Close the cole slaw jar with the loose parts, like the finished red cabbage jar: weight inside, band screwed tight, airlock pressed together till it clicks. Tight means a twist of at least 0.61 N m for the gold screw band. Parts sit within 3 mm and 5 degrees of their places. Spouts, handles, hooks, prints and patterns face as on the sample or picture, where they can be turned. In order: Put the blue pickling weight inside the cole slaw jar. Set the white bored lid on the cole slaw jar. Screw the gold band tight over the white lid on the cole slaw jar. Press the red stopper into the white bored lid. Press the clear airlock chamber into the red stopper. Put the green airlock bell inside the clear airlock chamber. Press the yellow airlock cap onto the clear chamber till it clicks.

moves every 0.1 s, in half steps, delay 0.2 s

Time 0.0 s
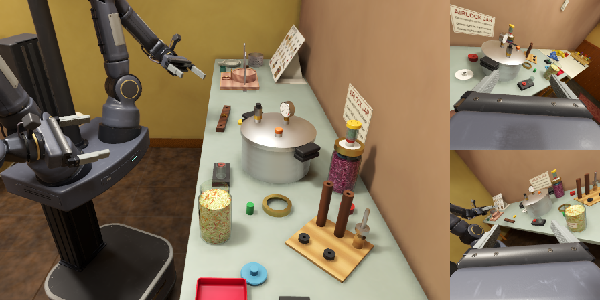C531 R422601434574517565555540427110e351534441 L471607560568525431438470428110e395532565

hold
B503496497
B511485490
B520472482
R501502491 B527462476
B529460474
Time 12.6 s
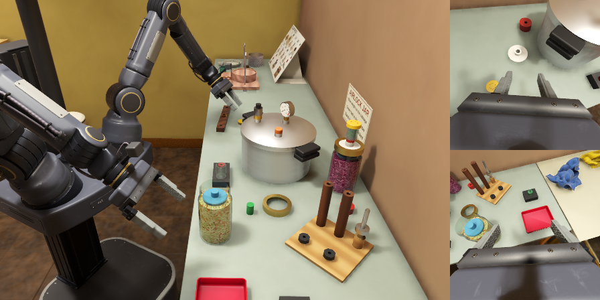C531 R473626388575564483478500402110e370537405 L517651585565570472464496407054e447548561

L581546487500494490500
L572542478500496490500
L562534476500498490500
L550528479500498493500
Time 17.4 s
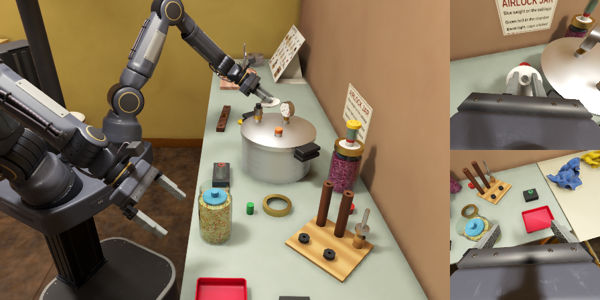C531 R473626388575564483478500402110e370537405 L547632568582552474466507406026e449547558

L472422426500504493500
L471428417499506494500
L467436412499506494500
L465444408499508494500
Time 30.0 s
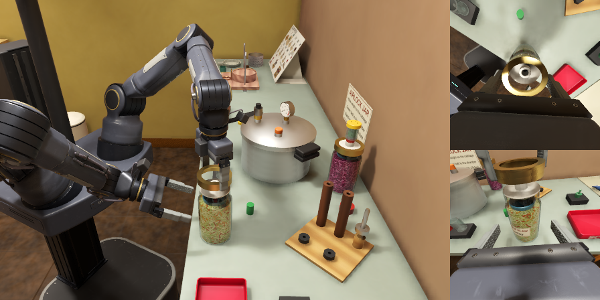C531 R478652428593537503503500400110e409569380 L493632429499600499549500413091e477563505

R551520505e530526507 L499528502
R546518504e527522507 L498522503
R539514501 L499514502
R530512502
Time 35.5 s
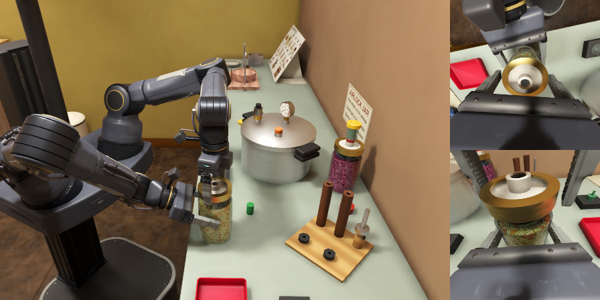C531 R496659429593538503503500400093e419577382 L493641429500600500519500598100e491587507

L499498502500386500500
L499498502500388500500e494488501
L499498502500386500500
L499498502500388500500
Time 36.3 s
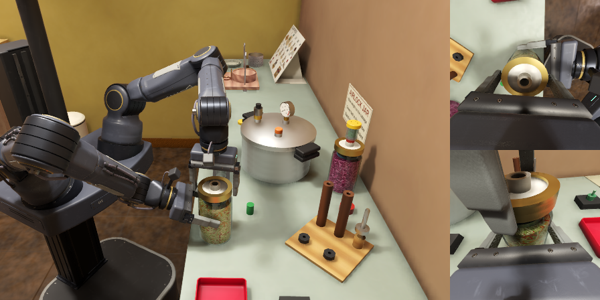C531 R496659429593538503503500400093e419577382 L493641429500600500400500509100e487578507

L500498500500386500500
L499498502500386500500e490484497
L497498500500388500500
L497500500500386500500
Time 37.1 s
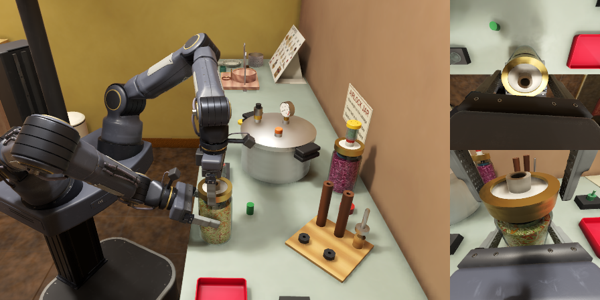C531 R496659429593538503503500400093e419577382 L493641429500600499500499400100e481569505

L499498502500386500500
L499498502500388500500
L499498502500392500500
L499498502500434500500
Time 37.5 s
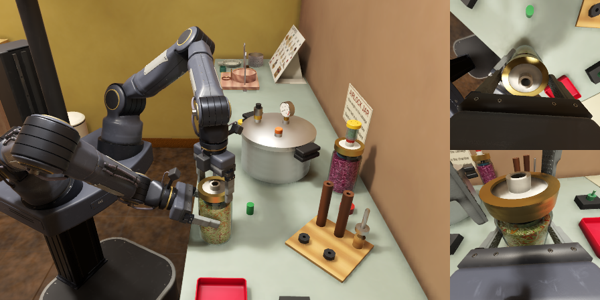C531 R496659429593538503503500400093e419577382 L493641429500600500574500433100e477564504

L499498502500474500500
hold
L497498500500502500460
L497498500500502500460
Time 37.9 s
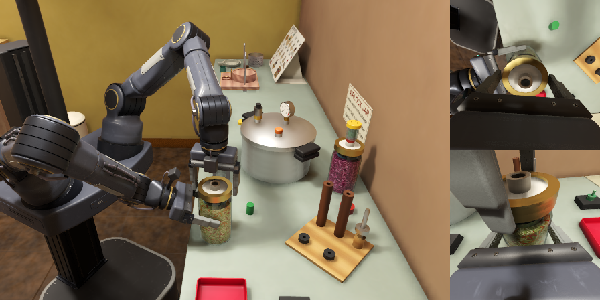C531 R496659429593538503503500400093e419577382 L493641429500600500598500478100e474561502

L497500500500500500460
L499500502500500500460
L497500500500500500490e506508502
L497500500500500500490
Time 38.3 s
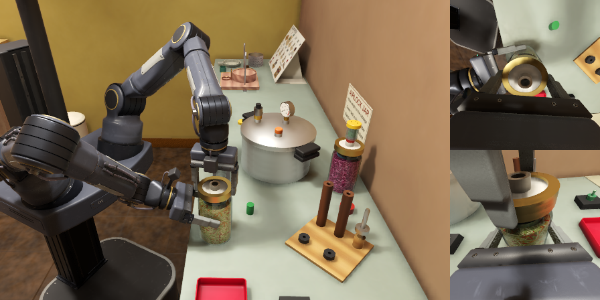C531 R496659429593538503503500400093e419577382 L493641429500600500598500478090e474561502

L499500502500500500490
hold
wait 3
L499500502500542500500
L499500502500584500500
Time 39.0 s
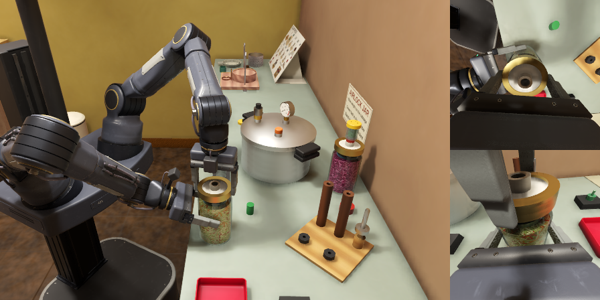C531 R496659429593537503503500400093e418577382 L493641429500600500598500478090e475562503

L499500502500600500500
L497500500500600500500
L497502500500604500500
L497502500500604500500
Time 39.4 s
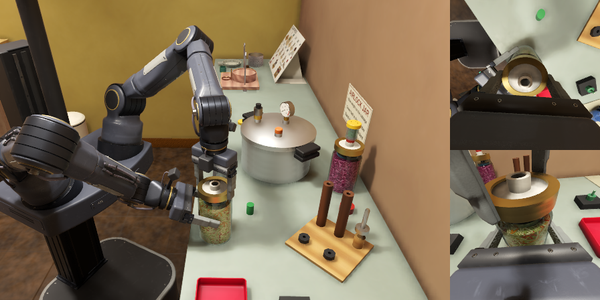C531 R496659429593537503503500400093e419577382 L493641429500600500577500436090e477564504

L497502500500602500500
L499502502500604500500
L499502502498602499500
L499502502498600499500
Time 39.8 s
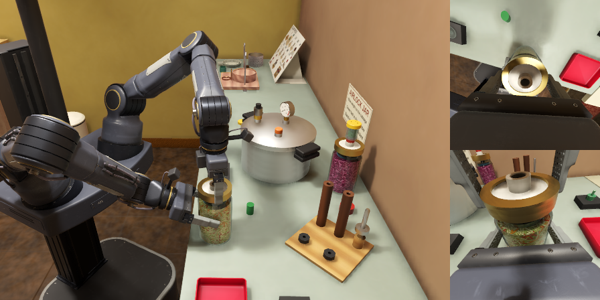C531 R496659429593537503503500400093e419577382 L493641429500600500512500401090e481568505

L497502500498602499500
L497502500498604499500
L497502500498602499500e518528506
L497502500498602499500
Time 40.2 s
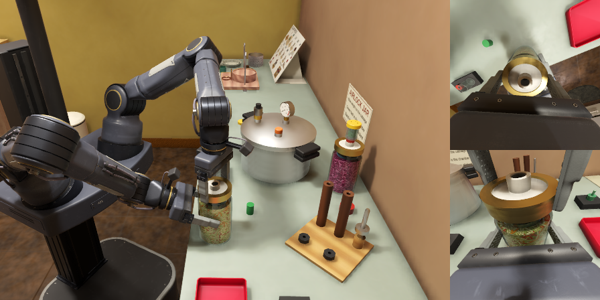C531 R496659429593537503503500400093e419577382 L493641429500600500441500419090e484572506

L499502502498604499500
L499504502498600499500
L499504502498600499500
L497504500498598499500
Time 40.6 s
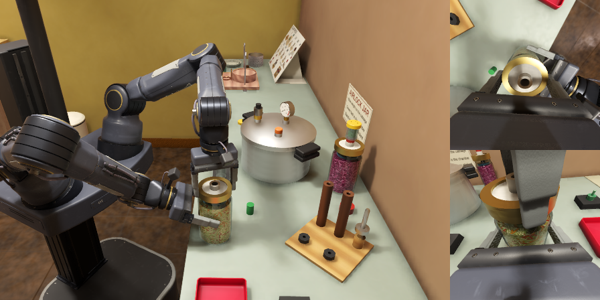C531 R496659429593537503503500400093e419577382 L493641429500600500402500482090e487577507

L499504502498576499500
L499504502497550500500
L499504502498528499500
R499500502500492500500
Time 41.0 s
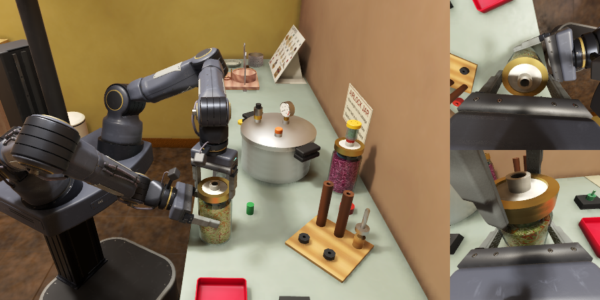C531 R496659429593537502503500400093e419577383 L493641429500600500411500545090e488580507

hold
hold
R499500504500488500517 L498502503500512500516
hold
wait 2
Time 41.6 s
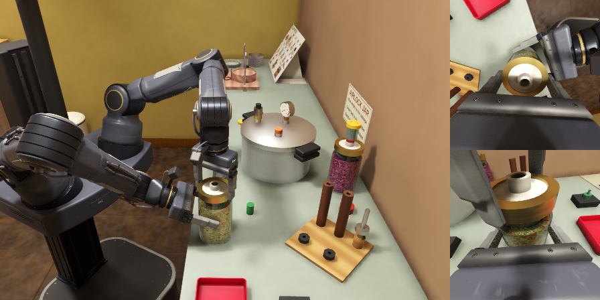C531 R496659428593538499499500400093e420577384 L493641428499600499414500551090e488581507

hold
R499496502
R493494503 L497494500
R473488500 L497472500
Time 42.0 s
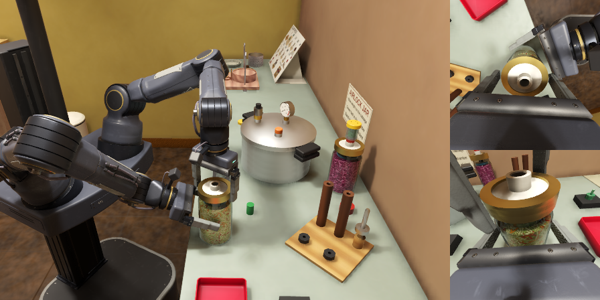C531 R496660429593538502502500400110e419578383 L493642429499600500416500555106e489581507

R448478500 L498446503498500499460
R427466499500500500500 L497430518495490494460
R419456496499502502500 L500434534491478491460
R426440486500506507500e428418515 L502448558487470491500e487462579
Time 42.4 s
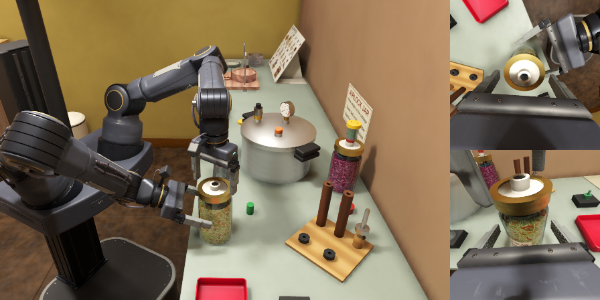C531 R489657428593538504504500400110e415575381 L493635429500600499417501555106e487579508

R445430473502512514500e401392535 L502468576485468489460e485464600
R464422454502514518500e376388546 L502484586483468490460e476464611
R474422434502514518500e360398554 L500492589483468490465e465464613
R482430418502514518500 L498500588481468492500
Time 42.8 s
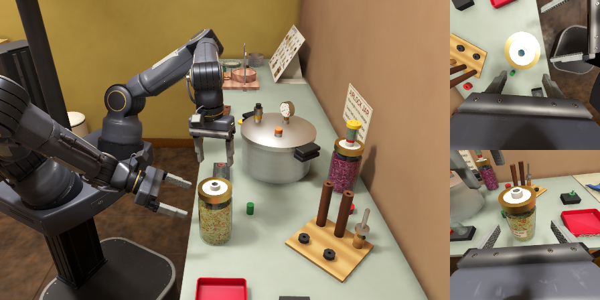C531 R475644424590544499498501400110e400559384 L494625442509599490407512535069e484570523

R493438411502514518500 L500508586480466493500
R500452414501514516500 L502514583480468493500
R502464418502512514500 L502518583479470495500
R501476427501510513500 L500524582479470495500e424478585
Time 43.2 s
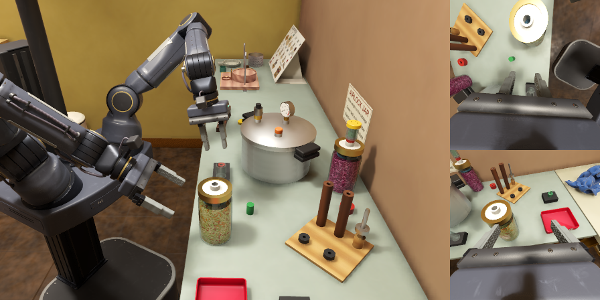C531 R472629406583556490488501401110e373541396 L494626461519596479403521509041e474562547

R501484437500510510500 L500530582478468496500
R500496448500508507500 L501536580477470498500
R498502459498506506500 L501540577477470498500
R496502478499504504500 L502544573477470498500
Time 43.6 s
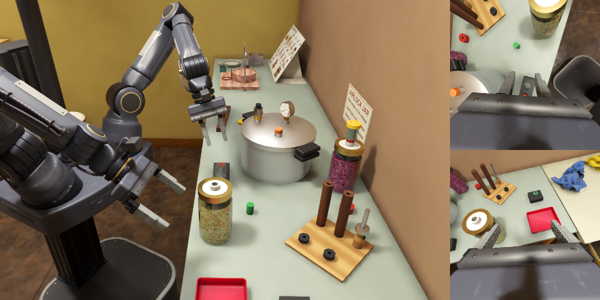C531 R473625392577562485480501402110e368537403 L495632478528591469404524484041e458557566

L501550570477470498500
L501558567474472498500e453510538
L501560560473474500500e467508525
L500560552474474501500e482514522
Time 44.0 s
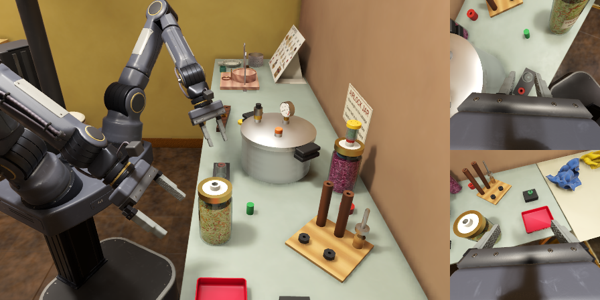C531 R473625387575564483478500402110e370536405 L495642493537584460411520459041e443556577

L498556543477478501500e498552548
L497556535477480501500
L501554530479480502500
L502550524482484502500
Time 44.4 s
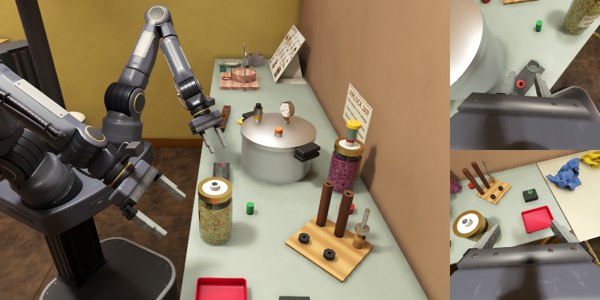C531 R473625387575564483478500402110e370537405 L495655503544576452419510442041e438561584

L500542517484486501500
L499526512490492500500
L498510506
hold
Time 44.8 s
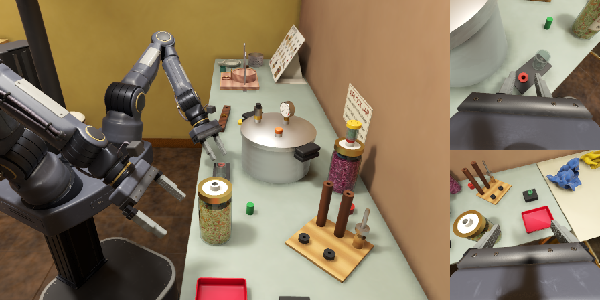C531 R473625388575564483478500402110e370537405 L496665508549570448427500432041e436588601

R498500499
hold
hold
L504508495
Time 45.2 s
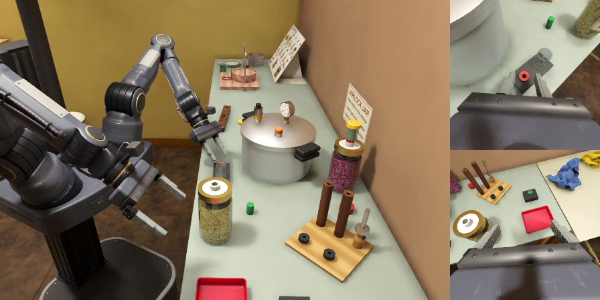C531 R473626388575564483478500402110e370537405 L496666508549569447427500432041e435591602

L510524490
L512532487
L508528489
L506518492
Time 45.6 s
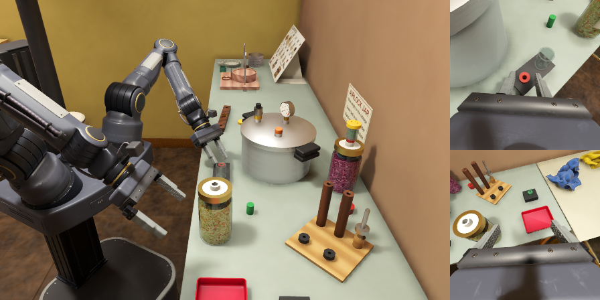C531 R473626388575564483478500402110e370537405 L497669507549569447427500432041e437596603

L501508496
hold
L497498500500498500460
hold
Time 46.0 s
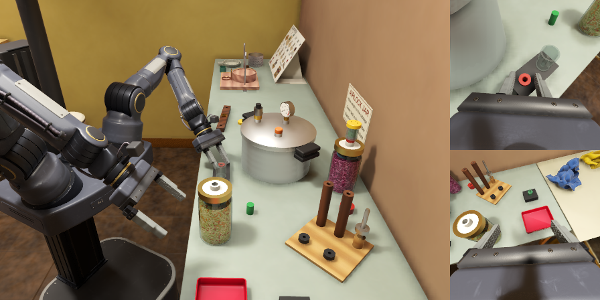C531 R473626388575564483478500402110e370537405 L499673506549569447427500432041e441603603

hold
hold
hold
hold
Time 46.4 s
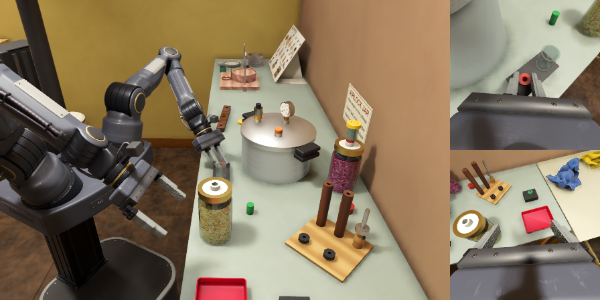C531 R473626388575564483478500402110e370537405 L499673506549570448427500431024e441604603

L498470499
L498438499
L497414488500502500500e492380470
L497402470500504500500e492370453
L496404448e507384443
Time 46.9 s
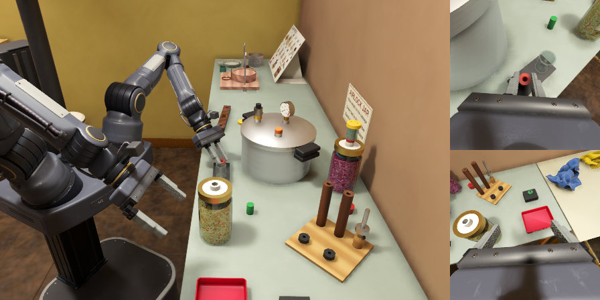C531 R473625388575564483478500402110e370537405 L499667506549570448427500431024e440595602

L494412427498504499500e523412440
L494426412498506499500e540444445
L495434405500506500500e554460443
L494444399500504500500
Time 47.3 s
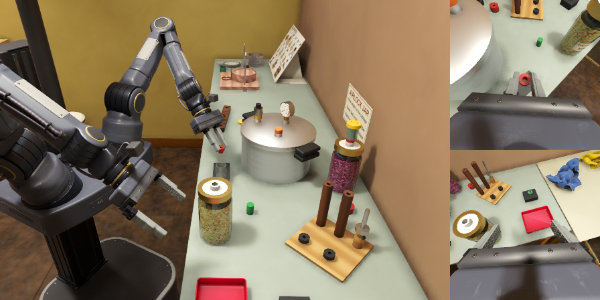C531 R473625387575564483478500402110e370537405 L498647495548570447426500433024e442571590

L493450397500504500500
L492458395498504499500
L491460390498504499500e579496421
L492466391500506500500e581508415
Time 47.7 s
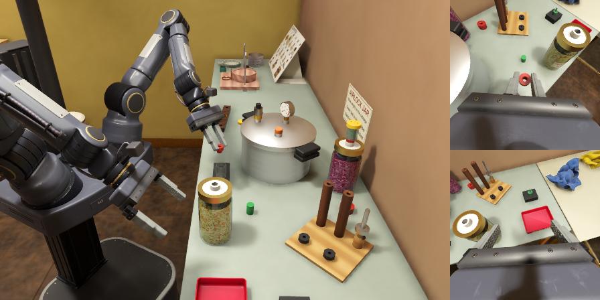C531 R473626387575564483478500402110e370537405 L497635474546570445423500436024e455564577

L491472390500506500500e576512409
L492480395e566516409
L492486405498504499500e554518411
L492492418e543518423
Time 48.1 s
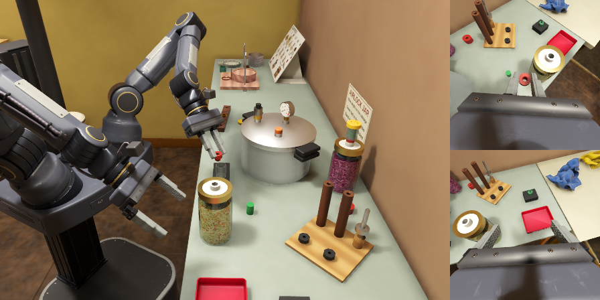C531 R473626387575564483478500402110e370537405 L496628451544570444421500438024e471564559

L493496428498504499500e536518430
L495502445
L495504459500502500500
L496502478
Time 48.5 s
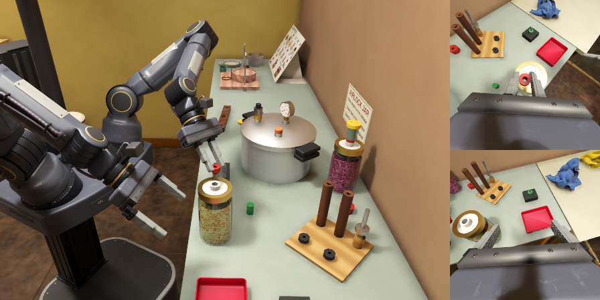C531 R473626387575564483478500402110e370537405 L495627433543570442420500440024e481568542

hold
hold
hold
L499508502
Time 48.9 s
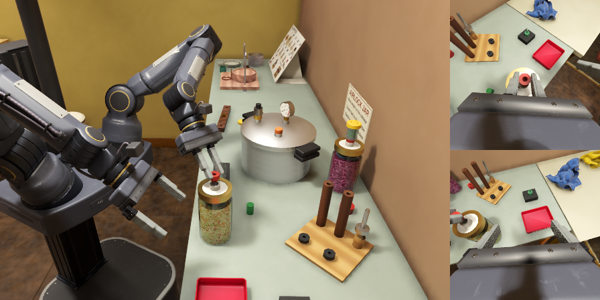C531 R473626387575564483478500402110e370537405 L494628427542570442420500441024e483569536

L499518502
L499522502
L497518500
L497522500502500501500
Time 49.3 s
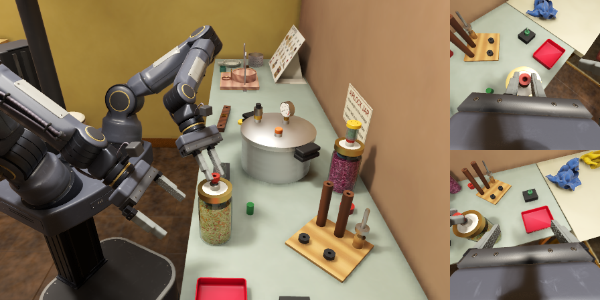C531 R473626387575564483478500402110e370537405 L495630427542570442419500441024e484570536

L499526502503500502500
L498528503505500504500
L498536506
L498538506
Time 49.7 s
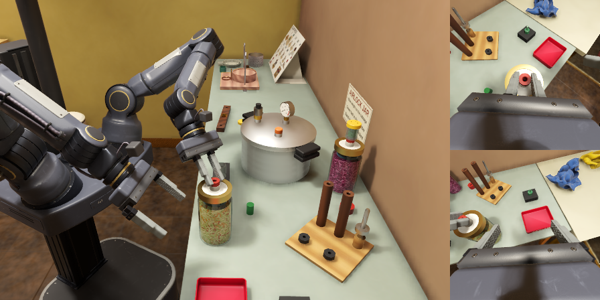C531 R473625387575564483478500402110e370536405 L495633427542569442419500441024e485571535

hold
hold
L499520504506498505500e506512495
L498504503503498502516
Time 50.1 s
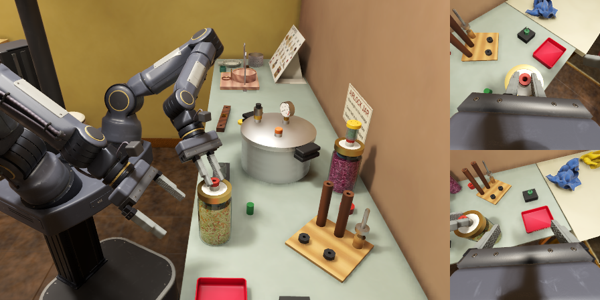C531 R473625388575564483478500402110e370536405 L494633426543568441419500441024e485572535

L499500502
hold
hold
hold
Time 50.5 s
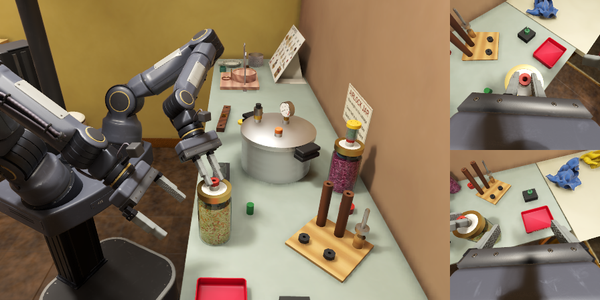C531 R473626387575564483478500402110e370537405 L494633427543569442420500441024e485572535

hold
L497494500
L498472503
L499452512500500500518
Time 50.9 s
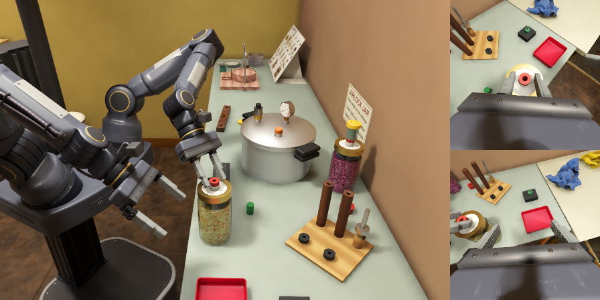C531 R473626387575564483478500402110e370537405 L494633427543570442420500440040e485572534

L500458534500498500500
L500474562500496500500
L501500587500496500500e462482584
L502520603500496500500e458490593
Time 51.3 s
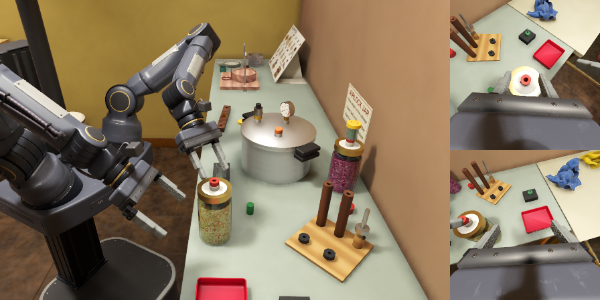C531 R473626387575564483478500402110e370537405 L494626430543570443420500440058e481567539

L503534608500494500500e452492591
L501540604500494500500e448494583
L502546600500494500500e449504577
L501550597500494500500e452512574
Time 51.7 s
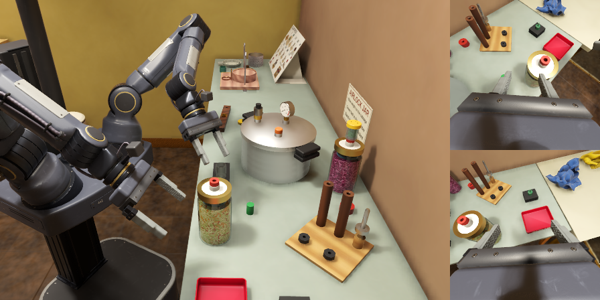C531 R473625388575564483478500402110e370537405 L495629450545570444422500437058e472564557

L501556597e456520572
L502556590500496500500e461530568
L502558583500494500500e469540564
L500554572e472546556
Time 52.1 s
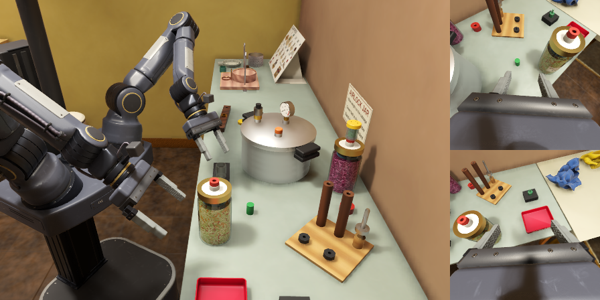C531 R473625387575564483478500402110e370537405 L496639471547569445424500435058e461566573

L499548559500496500500e478546548
L499544549e481546540
L499538539502496501500e487542532
L500530527e491534526
